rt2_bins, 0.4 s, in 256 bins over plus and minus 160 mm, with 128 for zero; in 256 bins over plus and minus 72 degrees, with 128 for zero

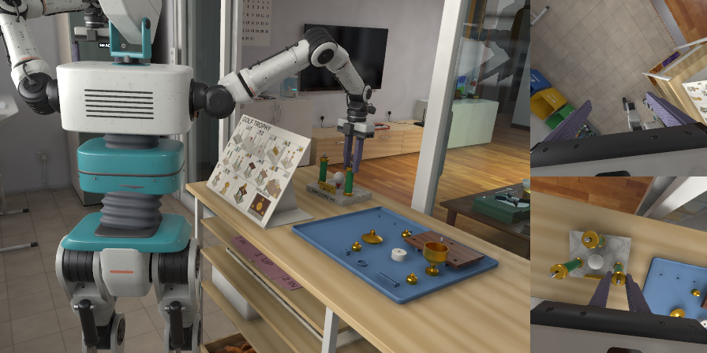R 273 -686 128, 0 0 -100, -84 -55 0, 32. L 476 224 382, 0 0 -100, 0 -100 0, 128. Base. Camera -1176 -315 567, 95 -5 -32, -4 -100 5

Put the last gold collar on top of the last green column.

0 128 128 128 128 128 128 158 128 128 128 128 128 128 0 128 128 128
